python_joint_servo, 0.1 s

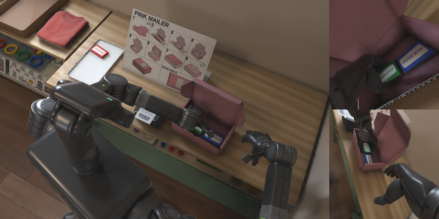R joints 42 48 -35 95 75 -71 -27, 501 -243 876, 0 0 -100, 59 81 0, 83, tips 15 -2 124, 21 95 125, 4 96 125, -12 97 122, -28 97 106. L joints 60 13 -85 84 21 -84 79, 509 19 765, -2 14 -99, -99 -10 0, 46, tips 15 -16 124, 21 -77 125, 4 -77 126, -12 -73 121, -27 -72 109. Torso joints 295. Base. Camera -81 -317 1924, 40 35 -84, 67 -74 1
right.servo_j([0.727, 0.829, -0.605, 1.665, 1.309, -1.235, -0.471])
right.gripper.move(0.083)
right.move_thumb(0.015, -0.002, 0.124)
right.move_index(0.021, 0.095, 0.125)
right.move_middle(0.004, 0.096, 0.125)
right.move_ring(-0.012, 0.097, 0.122)
right.move_little(-0.028, 0.097, 0.106)
left.servo_j([1.043, 0.224, -1.489, 1.472, 0.365, -1.473, 1.374])
left.gripper.move(0.046)
left.move_thumb(0.015, -0.016, 0.124)
left.move_index(0.021, -0.077, 0.125)
left.move_middle(0.004, -0.077, 0.126)
left.move_ring(-0.012, -0.073, 0.121)
left.move_little(-0.027, -0.072, 0.109)
torso.move(0.295)
base.move(0.000, 0.000, 0.000)

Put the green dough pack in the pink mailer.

right.servo_j([0.726, 0.828, -0.606, 1.662, 1.309, -1.234, -0.472])
right.gripper.move(0.082)
right.move_index(0.021, 0.095, 0.126)
right.move_middle(0.004, 0.095, 0.125)
right.move_ring(-0.012, 0.096, 0.122)
right.move_little(-0.028, 0.096, 0.106)
left.servo_j([1.035, 0.222, -1.499, 1.459, 0.356, -1.454, 1.383])
left.gripper.move(0.031)
left.move_thumb(0.016, -0.043, 0.118)
left.move_index(0.021, -0.061, 0.122)
left.move_middle(0.004, -0.066, 0.123)
left.move_ring(-0.012, -0.071, 0.121)
torso.move(0.296)
